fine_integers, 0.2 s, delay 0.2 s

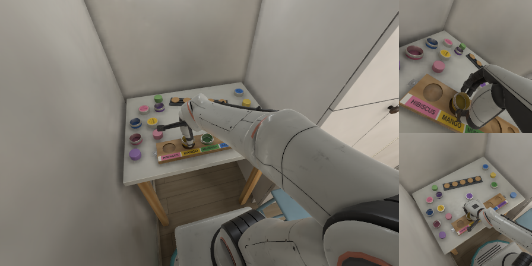R 489 63 61, 1 0 -100, 100 -5 1, 48, tips 21 33 176, 34 102 178, 9 102 178, -15 61 80, -31 60 72. Camera 16 137 622, 65 -17 -74, -25 -97 0
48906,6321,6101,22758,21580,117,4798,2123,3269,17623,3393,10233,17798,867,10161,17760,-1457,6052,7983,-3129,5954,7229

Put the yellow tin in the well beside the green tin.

48356,6237,6079,22714,21800,-39,3303,2212,4149,17496,3353,9708,17729,859,9859,17687,-1442,6026,7986,-3067,5950,7215
